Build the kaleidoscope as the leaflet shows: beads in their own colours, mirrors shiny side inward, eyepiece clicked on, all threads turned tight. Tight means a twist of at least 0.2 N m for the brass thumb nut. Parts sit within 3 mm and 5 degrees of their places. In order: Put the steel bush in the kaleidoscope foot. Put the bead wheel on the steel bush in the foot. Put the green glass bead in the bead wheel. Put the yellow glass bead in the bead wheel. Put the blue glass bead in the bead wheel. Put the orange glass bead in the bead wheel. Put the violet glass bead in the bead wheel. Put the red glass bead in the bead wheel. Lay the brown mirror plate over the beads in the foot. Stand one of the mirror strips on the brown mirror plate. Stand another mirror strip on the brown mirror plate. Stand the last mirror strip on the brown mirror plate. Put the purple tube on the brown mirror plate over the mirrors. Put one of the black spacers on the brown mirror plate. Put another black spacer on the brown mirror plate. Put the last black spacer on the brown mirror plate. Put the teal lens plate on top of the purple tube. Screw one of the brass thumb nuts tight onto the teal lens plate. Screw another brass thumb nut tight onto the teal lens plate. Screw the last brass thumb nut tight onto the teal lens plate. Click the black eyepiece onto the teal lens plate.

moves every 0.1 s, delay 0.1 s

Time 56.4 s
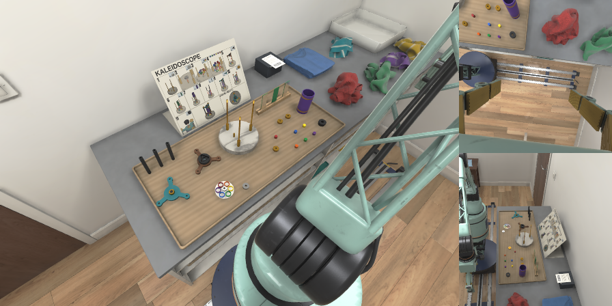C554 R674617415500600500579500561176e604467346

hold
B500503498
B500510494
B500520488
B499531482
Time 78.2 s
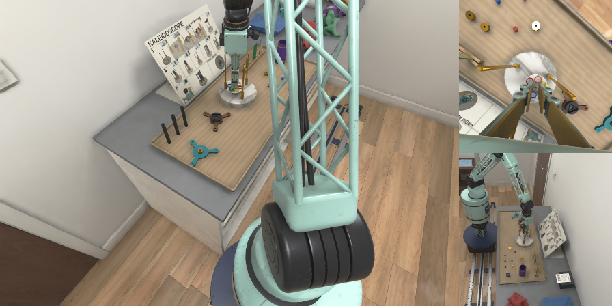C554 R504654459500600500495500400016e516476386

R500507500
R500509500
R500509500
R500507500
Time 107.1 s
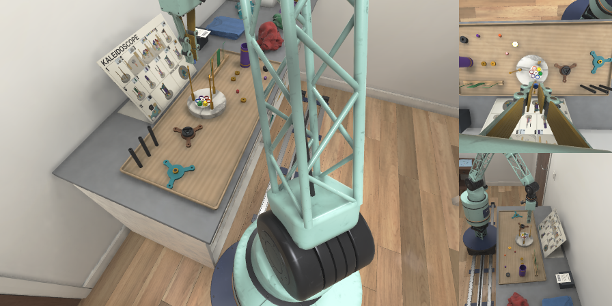C554 R462614443501600501449502414014e498458356

R501559501
R501559500
R500553500
R500545500
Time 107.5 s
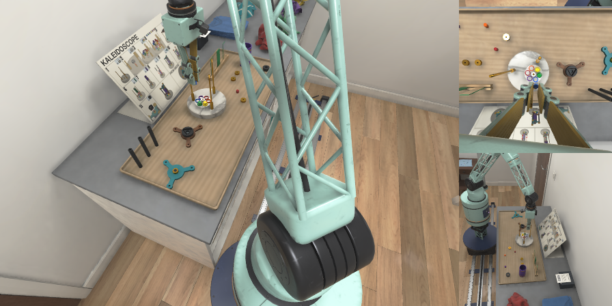C554 R462639443500600499449500414014e493468369

R500532500
R500521500
R500511499
R500505499
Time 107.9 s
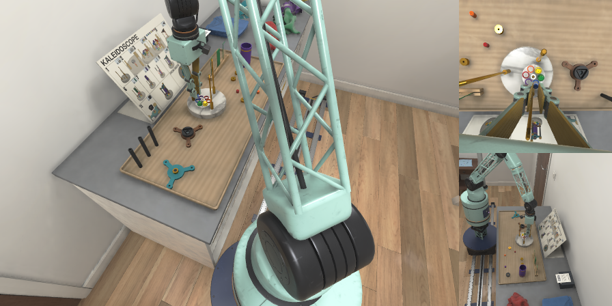C554 R461653443500600500449500414014e490475377

hold
hold
R500503501
R500506501
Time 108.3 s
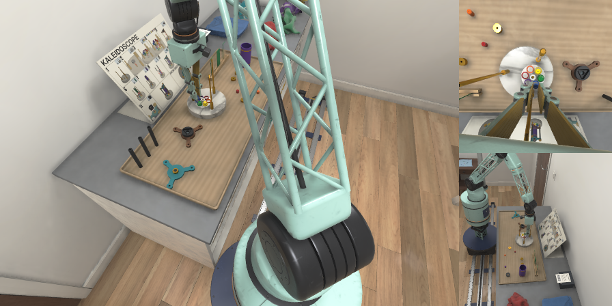C554 R461655442500600501449501414014e489475377

R500508501
R500507500
R500506500
R500504500
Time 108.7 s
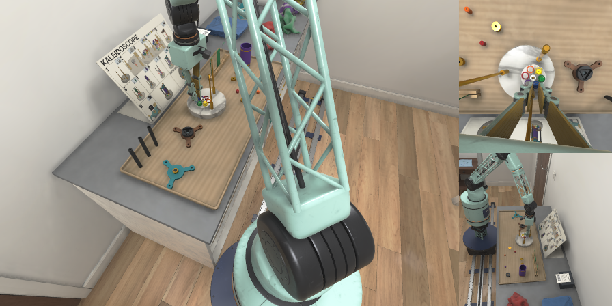C554 R461657443500600500449500414014e489477379

hold
hold
R500501500500500500510
R500501500500500500505
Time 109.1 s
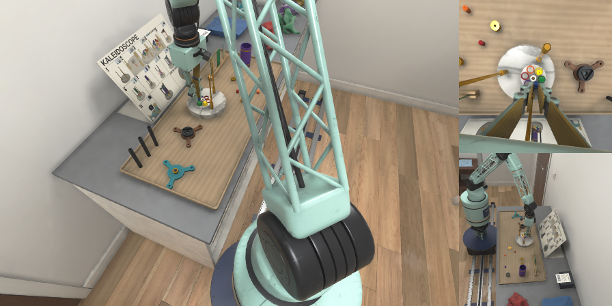C554 R461658443500600500449500414014e488477379

hold
hold
hold
hold
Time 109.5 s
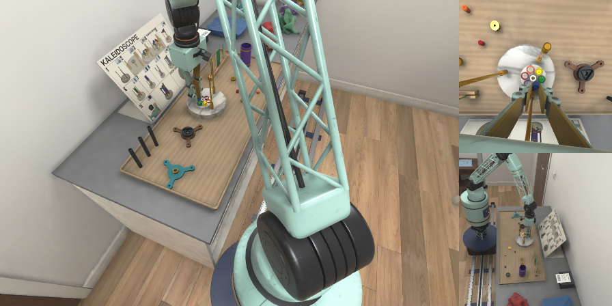C554 R462659443500600500449500414019e488478380

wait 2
R500492500
R500481500
R500464500
R500452500
